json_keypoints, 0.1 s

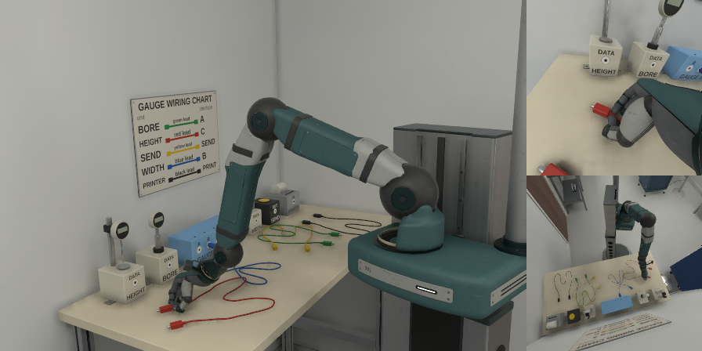R 313 -539 -4, 49 -10 -87, -20 -98 0, 1, tips 18 33 106, 19 54 108, 7 43 75. Base. Camera 930 569 626, -63 -74 -22, -76 65 -3
{"arm": {"points": [254.4, -527.1, 100.2, 315.3, -528.8, -3.8, 311.0, -549.4, -3.8], "thumb": [18.1, 32.6, 105.9], "index": [18.8, 54.1, 107.6], "middle": [6.5, 43.2, 74.6]}, "base": [0.0, 0.0, 0.000]}

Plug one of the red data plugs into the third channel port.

{"arm": {"points": [254.6, -526.4, 98.3, 315.4, -528.4, -5.7, 311.3, -548.0, -5.7], "thumb": [18.6, 45.3, 100.5], "index": [20.8, 44.9, 101.1], "middle": [6.5, 43.2, 72.1]}}
